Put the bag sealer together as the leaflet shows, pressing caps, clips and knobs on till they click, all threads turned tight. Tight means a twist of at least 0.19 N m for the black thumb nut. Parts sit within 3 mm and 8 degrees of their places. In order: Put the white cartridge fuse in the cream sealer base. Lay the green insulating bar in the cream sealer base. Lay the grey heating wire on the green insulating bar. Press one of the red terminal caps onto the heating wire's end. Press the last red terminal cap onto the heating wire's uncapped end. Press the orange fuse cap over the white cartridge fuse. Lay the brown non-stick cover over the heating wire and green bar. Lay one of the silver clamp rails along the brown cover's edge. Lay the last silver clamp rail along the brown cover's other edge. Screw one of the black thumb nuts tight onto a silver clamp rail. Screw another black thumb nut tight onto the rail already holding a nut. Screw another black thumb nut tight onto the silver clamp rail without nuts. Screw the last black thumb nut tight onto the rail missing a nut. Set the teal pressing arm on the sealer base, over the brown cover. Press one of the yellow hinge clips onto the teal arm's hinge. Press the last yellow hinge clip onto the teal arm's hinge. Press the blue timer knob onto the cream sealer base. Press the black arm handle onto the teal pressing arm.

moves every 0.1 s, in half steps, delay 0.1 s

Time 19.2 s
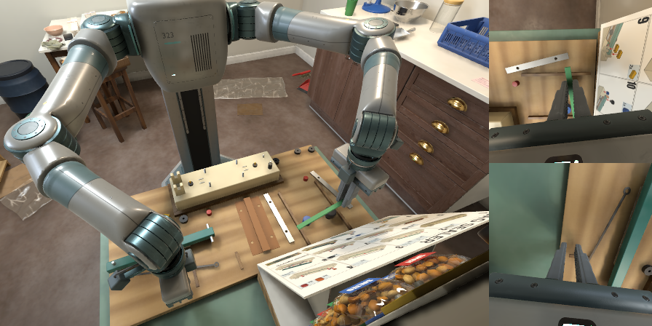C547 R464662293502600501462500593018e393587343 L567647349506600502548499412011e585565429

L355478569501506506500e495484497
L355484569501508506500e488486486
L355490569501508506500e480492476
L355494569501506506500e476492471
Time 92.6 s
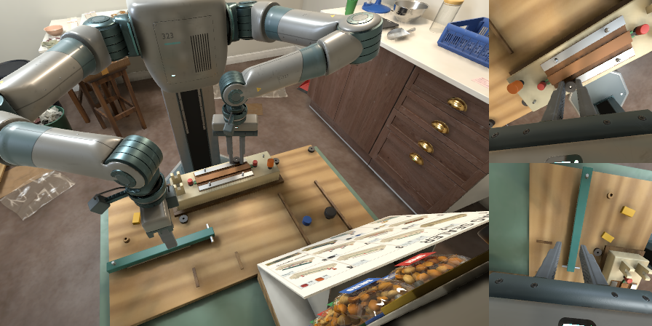C547 R453642317500600500463500593040e372574343 L491650389500600500400500509023e569559413

L500498503500630500500
L500498503500596500500
L500498503500548500512
L500498503500480500500
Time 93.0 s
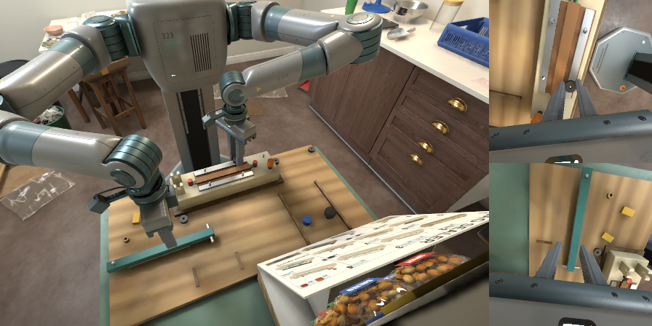C547 R453641317500600500463500593040e372574343 L491650389500600500435500576023e569559413

L500498503500422500500e500500500
L500498503500384500500
L500498503500370500500
L499498502500366500500e504500501
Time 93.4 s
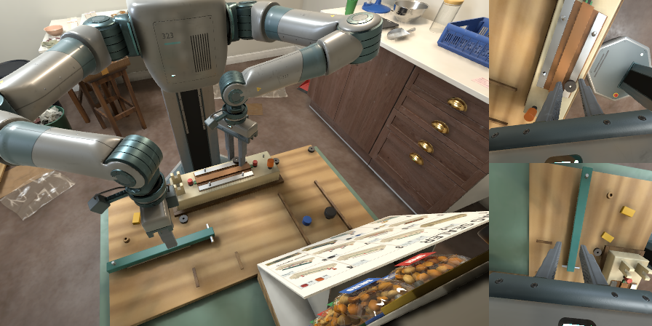C547 R453642317500600500463500593040e372574343 L491650389500600500414500551035e569559413

L500500503499366502500
L500500503500366500500
L500500503500366500500e500502500
L499498502500366500500
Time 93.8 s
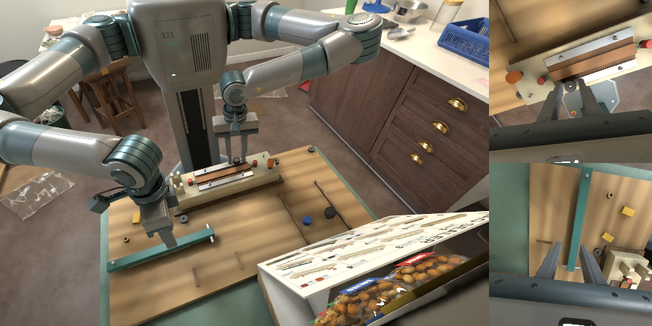C547 R453641317500600500463500593040e372574343 L491650389500600500404500471035e570560413

L499498502500368500500
L499498502500368500500e498498499
L500498503500366500500
L500498503500366500500
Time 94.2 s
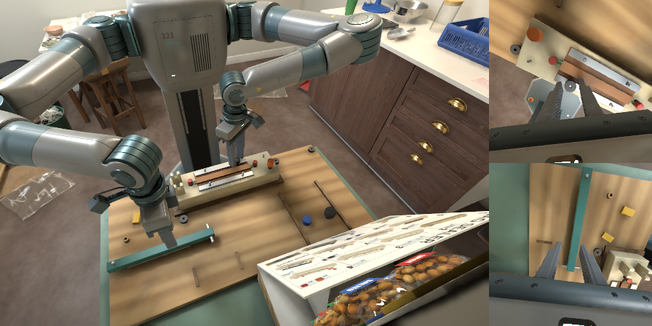C547 R453642317500600500463500593040e372574343 L491650389500600500456500410035e569559413

L500498503500366500500
L500498503500366500500
L502498501500366500500e500500500
L500498503500366500500
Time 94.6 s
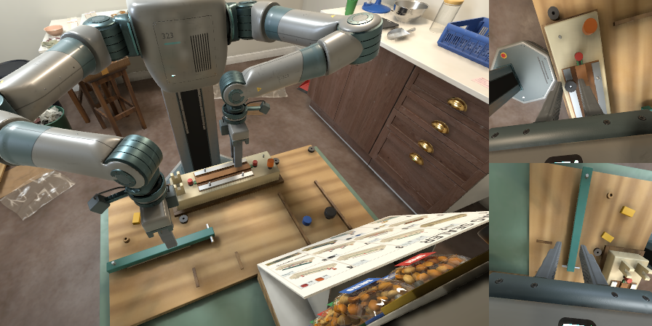C547 R453641317500600500463500593040e372574343 L491650389500600500538500407035e569560413

L499498502500368500500
L499500502500368500500e498500499
L500500503500366500500
L500498503500366500500
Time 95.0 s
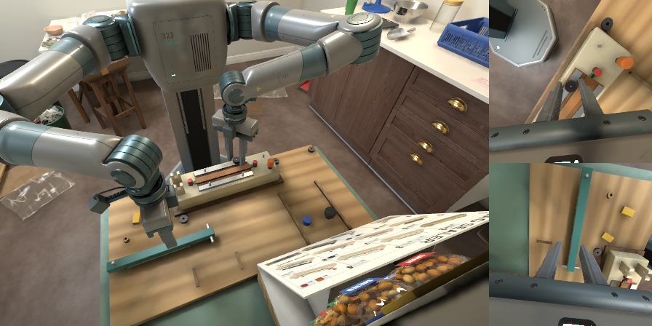C547 R453642317500600500463500593040e372574343 L491650389500600500594500465035e569559413

L500498503500366500500
L500498503499366502500
L500498503499366502500e503502502
L500498503500368500500
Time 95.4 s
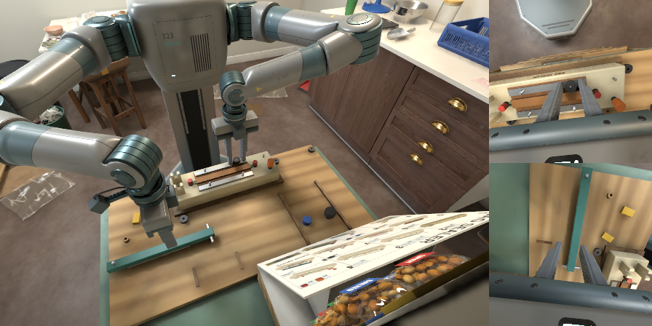C547 R453641317500600500463500593040e372574343 L491650389500600500589500546035e569560413

L499498502500396500500
L499500502500440500465
L499500502500506500500
L500500503500570500500e500500500
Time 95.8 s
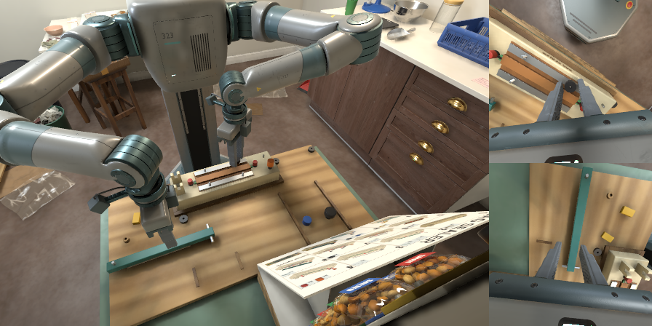C547 R453641317500600500463500593040e372574343 L491650389500600500542500591024e569560413

L500500503500612500500
L500500503500630500500
L500500503500632500500e500502500
L500500503500632500500
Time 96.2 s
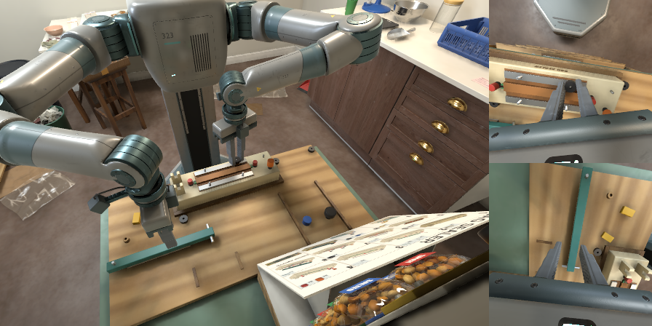C547 R453642317500600500463500593040e372574343 L491650389500600500583500555024e569560413

L499500502500634500500
L499500502500634500500e498500499
L499500502500634500500
L499500502500634500500
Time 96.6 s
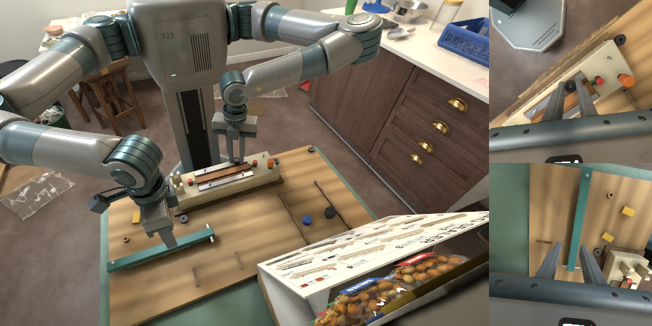C547 R453642317500600500463500593040e372574343 L492650389500600500597500476024e569559413

L499500502500634500500
L499500502500634500500e498500499
L499500502500634500500
L499500502500634500500
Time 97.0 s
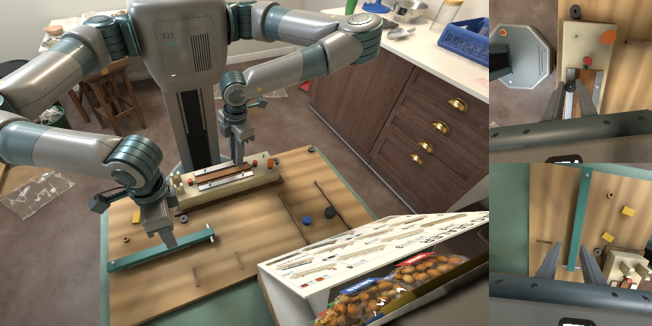C547 R453642317500600500463500593040e372574343 L492650389500600500547500412024e569559413

L499500502500634500500
L499500502500634500500e498500499
L499500502500634500500
L498500503500632500500
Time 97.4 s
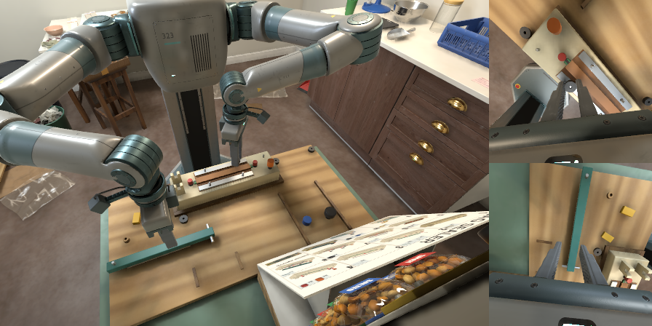C547 R453641317500600500463500593040e372574343 L492650389500600500467500406024e569559413

L498500503500632500500
L499500504500634500500e498500499
L499500504500634500500
L499500504500634500500
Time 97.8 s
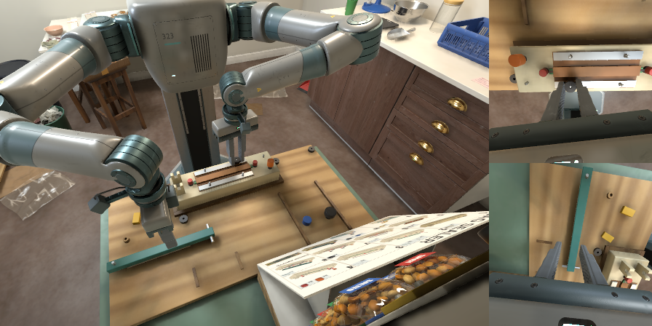C547 R453642317500600500463500593040e372574343 L492650389500600500408500460024e569559413

L499500504500634500500
L499500504500634500500e504502501
L500500503500634500500
L500500503500612500500
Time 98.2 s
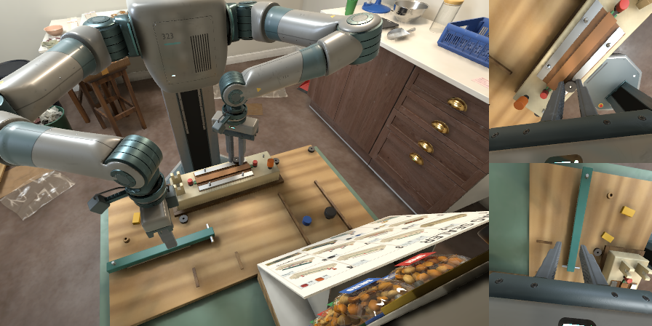C547 R453642317500600500463500593040e372574343 L491650389500600500409500541024e569559413

L500500503500570500500
hold
hold
hold
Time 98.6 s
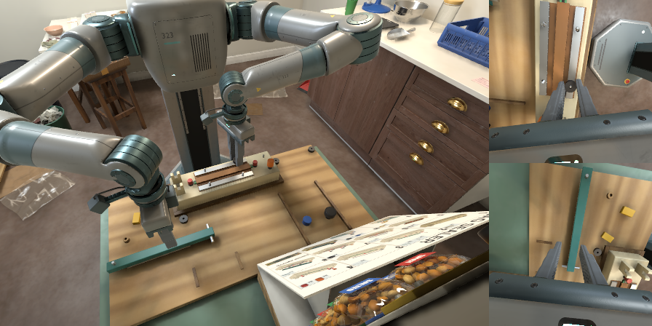C547 R453642317500600500463500593040e372574343 L491650389500600500441500581024e569559413

hold
L500500503500454500511e500498500
L500500503500408500500
L500498503499374502500
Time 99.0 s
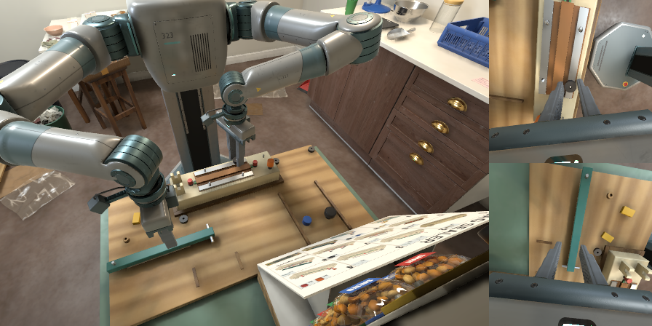C547 R453642317500600500463500593040e372574343 L491650389500600500430500571035e569559413

L499496502499368502500
L500498503500366500500e500500500
L500500503500366500500
L499498502500366500500
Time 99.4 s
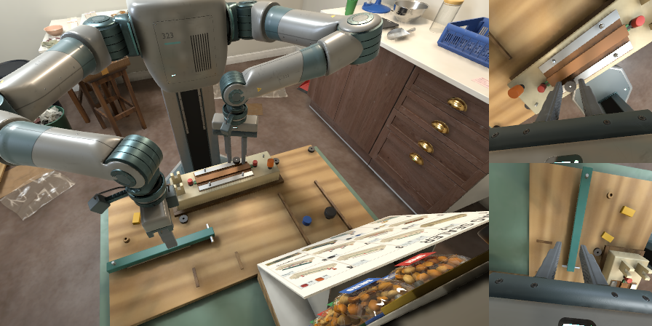C547 R453641317500600500463500593040e372574343 L492650389500600500400500498035e569560413

L499498502500366500500
L500498503500366500500e500500500
L500500503500368500500
L500498503500368500500
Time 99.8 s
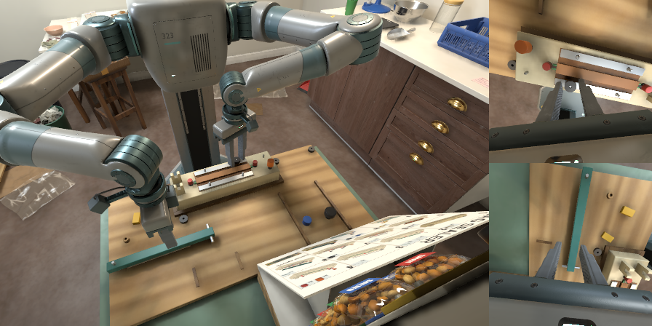C547 R453642317500600500463500593040e372574343 L491650389500600500434500424035e569560413

L499498502500366500500
L502498501500366500500e500500500
L500500503500366500500
L500498503500366500500
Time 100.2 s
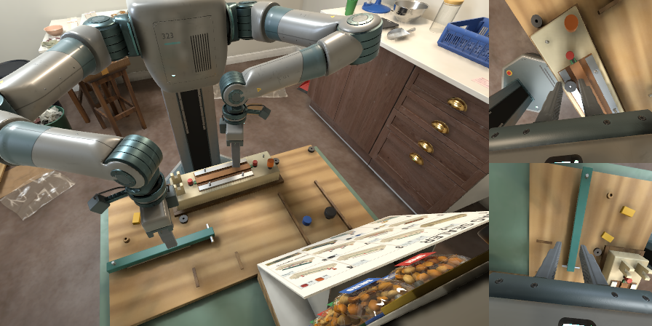C547 R453641317500600500463500593040e372574343 L491650389500600500511500401035e569560413

L500498503500366500500
L500498503500368500500e500500500
L500500503500368500500
L499498502500366500500
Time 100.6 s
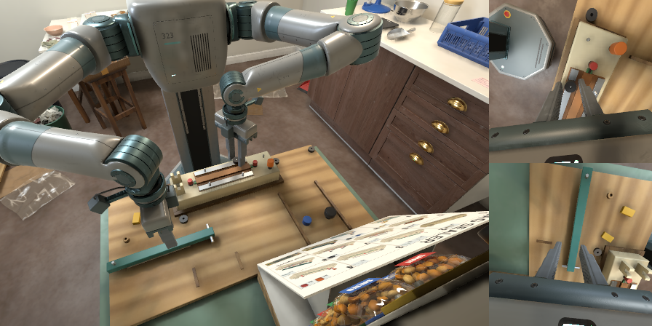C547 R453642317500600500463500593040e372574343 L492650389500600500581500441035e569560413

L499498502500366500500
L499498502500366500500e498500499
L500500503500366500500
L500498503499366502500
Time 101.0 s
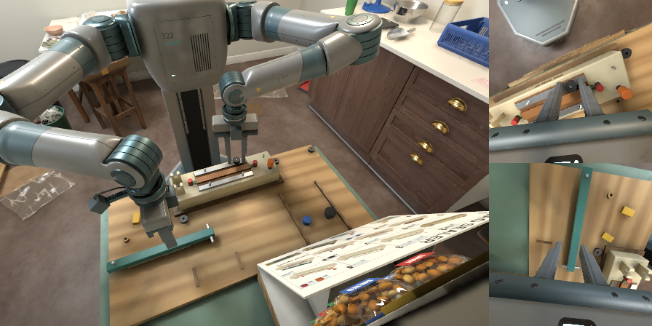C547 R453642317500600500463500593040e372574343 L491650389500600500598500520035e569560413

L500498503499366502500
L500498503500370500500e500500500
L500500503500404500500
L499498502500452500465
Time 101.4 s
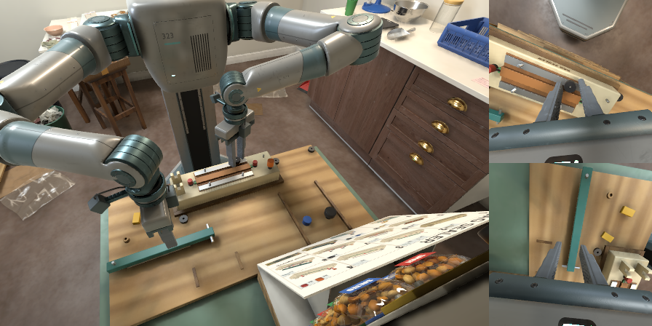C547 R453641317500600500463500593040e372574343 L491650389500600500552500585035e570560413

L499498502500522500500
L500498503500582500500
L500498503500622500500e500500500
L500498503500636500500
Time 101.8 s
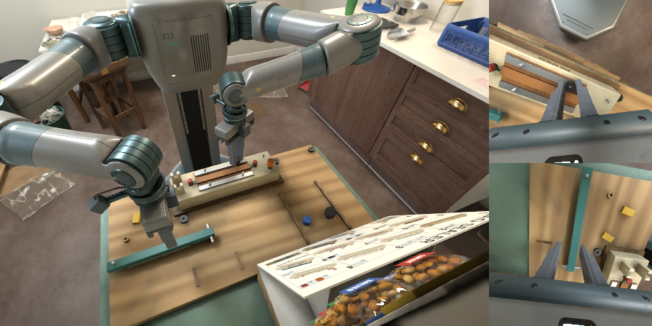C547 R453642317500600500463500593040e372574343 L491650389500600500567500575024e569560413

L500498503500638500500
L500498503500638500500
L499498502500638500500e498498499
L499498502500640500500
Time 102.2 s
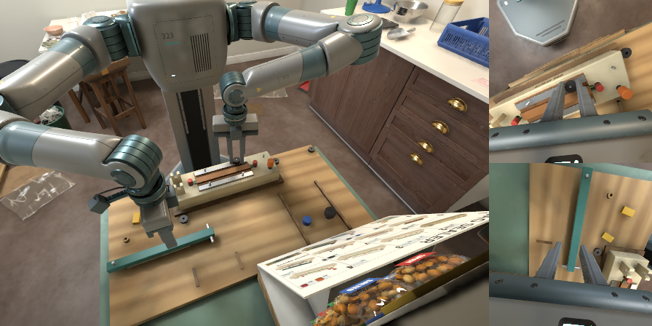C547 R453642317500600500463500593040e372574343 L491650389500600500600500499024e569560413

L499498502500640500500
L499498502500640500500
L499498502500638500500e498500499
L499498502500638500500
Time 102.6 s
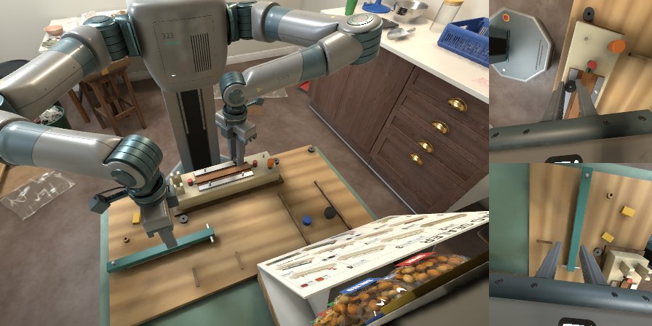C547 R453642317500600500463500593040e372574343 L492650389500600500564500423024e569560413

L499498502500638500500
L499498502500640500500e500500500
L499498502500640500500
L499498502500640500500
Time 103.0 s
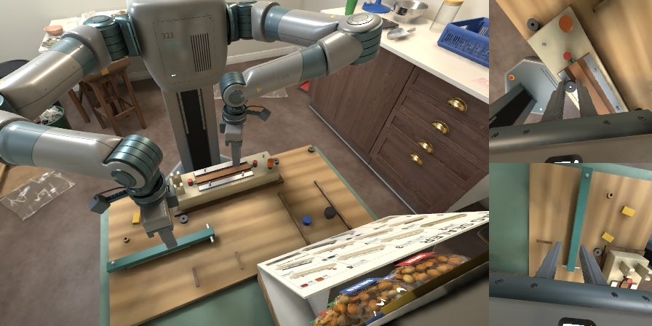C547 R453642317500600500463500593040e372574343 L492650389500600500483500402024e569559413

L499498502500638500500e500500500
L498498503500638500500
L499498504500638500500
L499498504500638500500e500500500
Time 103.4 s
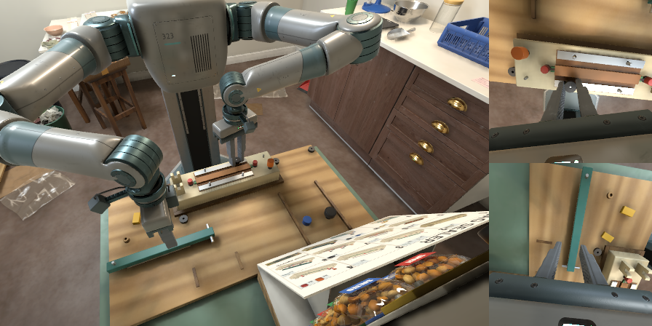C547 R453642317500600500463500593040e372574343 L492650389500600500414500449024e569559413

L499498504500640500500
L499498504500636500500
L500498503500600500500
L499498502500554500500
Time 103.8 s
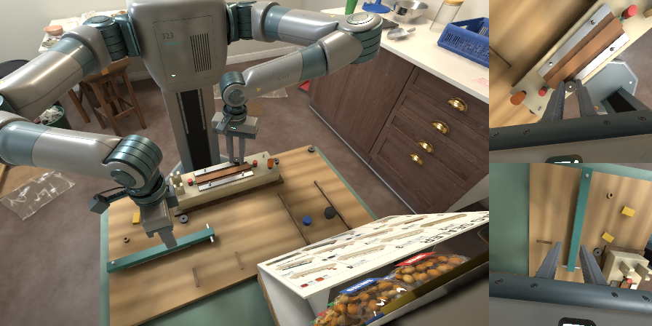C547 R453641317500600500463500593040e372574343 L491650389500600500405500530023e569559413

hold
L499498502
hold
L499498502500504500500
L499498502500536500500
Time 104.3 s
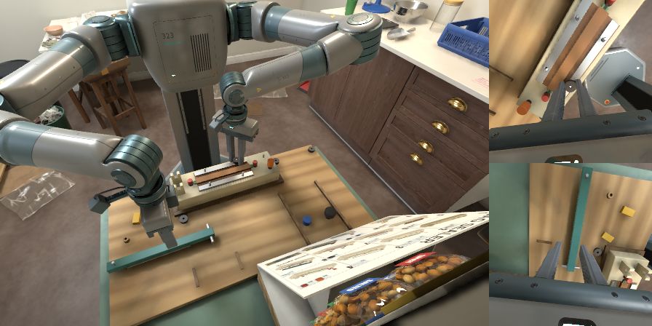C547 R453641317500600500463500593040e372574343 L492650389500600500410500543023e569560413

L499498502500576500500e500498500
L499498502500576500500
L499498502500546500500
hold
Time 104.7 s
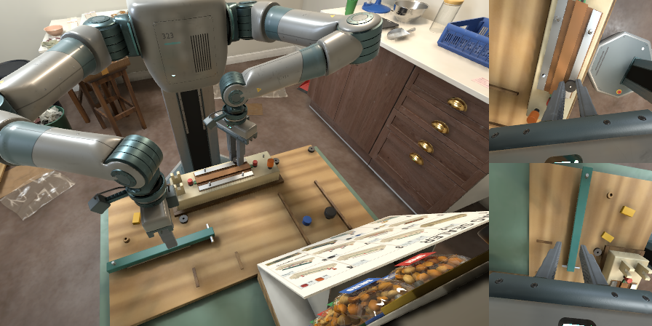C547 R453642317500600500463500593040e372574343 L492650389500600500428500570023e569559413

hold
hold
L499498502500504500513
hold
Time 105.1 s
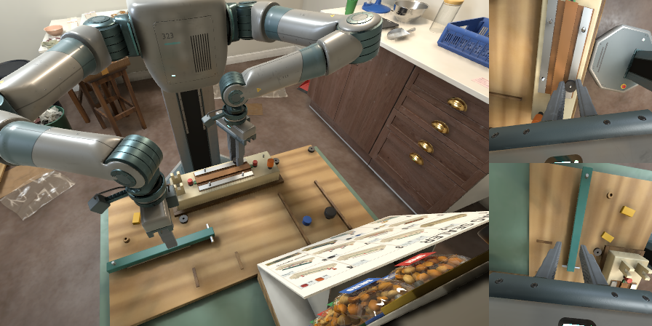C547 R453641317500600500463500593040e372574343 L491650389500600500433500574023e569559413

L500498503
hold
L500492503
L500478503
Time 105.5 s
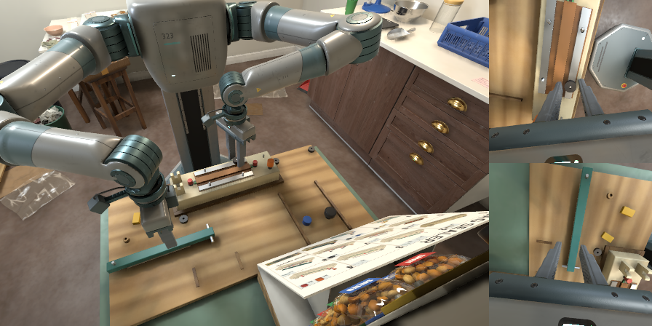C547 R453641317500600500463500593040e372574343 L491650389500600500434500575036e569559413

L505466503500490500504
L516464509500466500500
L530472514500436500500
L542480520500406500500e535482537
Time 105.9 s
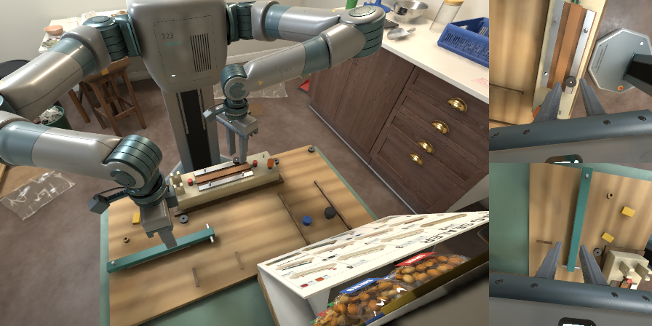C547 R453642317500600500463500593040e372574343 L493645390500600500425500566040e570556415

L551486524500386500500
L556490525500376500500
L558494526500372500500
L558496526500372500500e543494553
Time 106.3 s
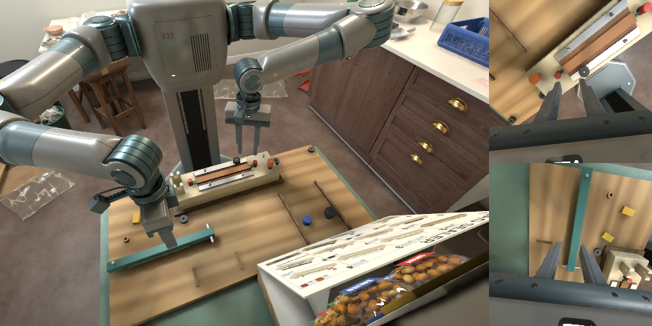C547 R453641317500600500463500593040e372574343 L502643394500600500400500503040e577553422

L556498525500372500500
L556500525500372500500
L556504525500372500500
L556506525501372498500e537506551
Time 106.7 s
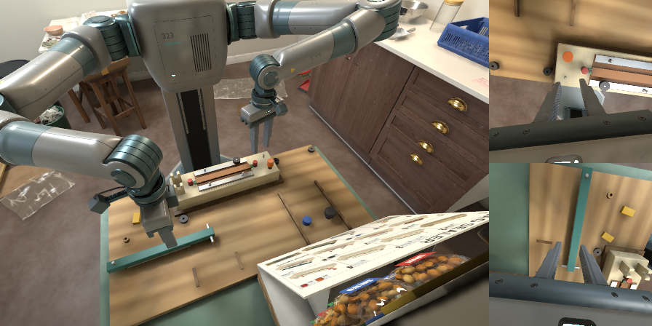C547 R453641317500600500463500593040e372574343 L512643398499600500428499430040e585553432

L556512525501372498500e535504551
L556518525500372500500e534512553
L551534521500384500500e531526546
L539556518500410500500e524540529
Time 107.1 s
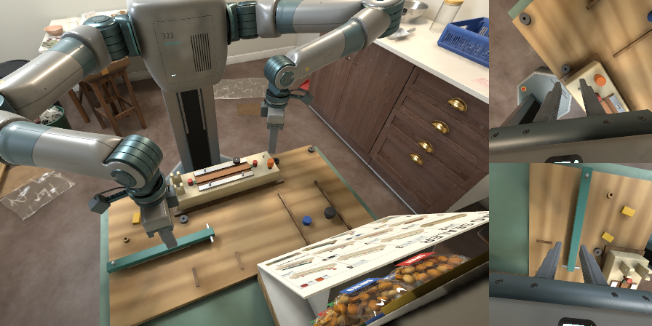C547 R453642317500600500463500593040e372574343 L523645402500600499500499400040e592554443

L525572513501442498500
L511568508501470498500
L503550502
L499526502
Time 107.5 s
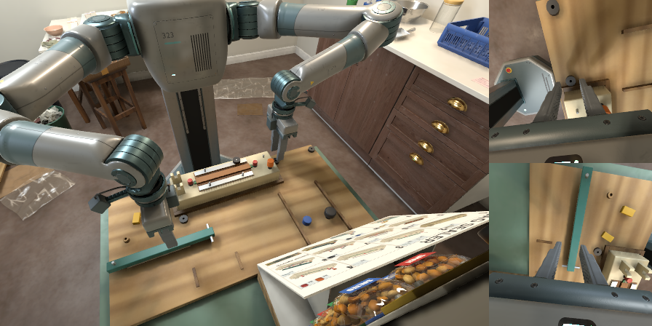C547 R453641317500600500463500593040e372574343 L527657404500600500534500406040e595562446

hold
hold
hold
hold
hold
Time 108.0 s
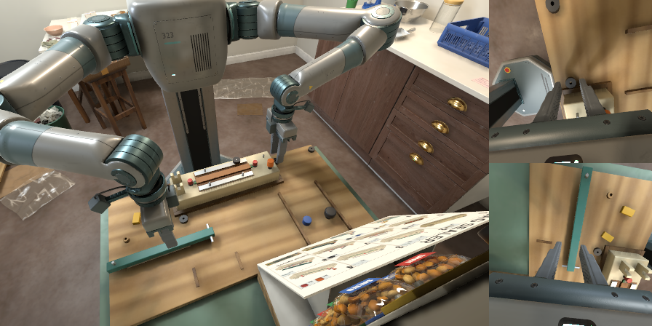C547 R453641317500600500463500593040e372574343 L527660404500600500534500406040e595564445

hold
L497498500
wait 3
L499512502
L499526502
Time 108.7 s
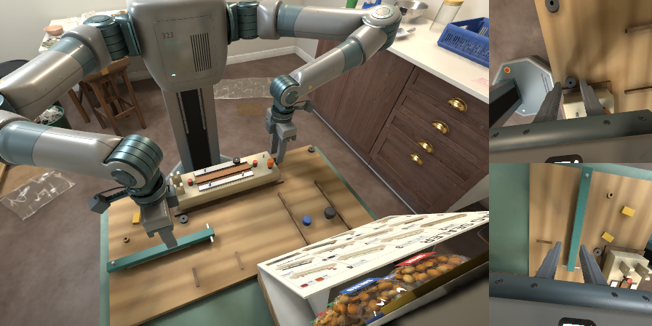C547 R453641317500600500463500593040e372574343 L527660404500600500534500406040e595564445

L499532502
L499528502
L499516502
L499508502499500502460
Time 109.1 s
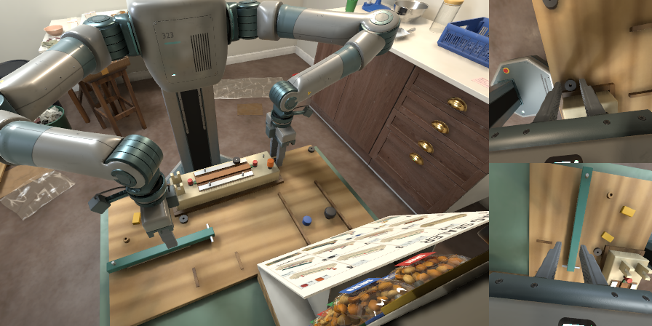C547 R453641317500600500463500593040e372574343 L527665403500600500534500406040e595567444

hold
hold
hold
L499496502
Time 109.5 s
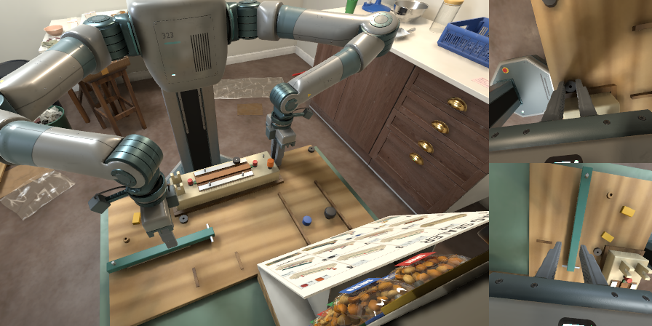C547 R453641317500600500463500593040e372574343 L527666404500600500534500406023e595568445

L499482502
L499464502
L496434499500496500500e496456502
L487412498501486498500e492442497
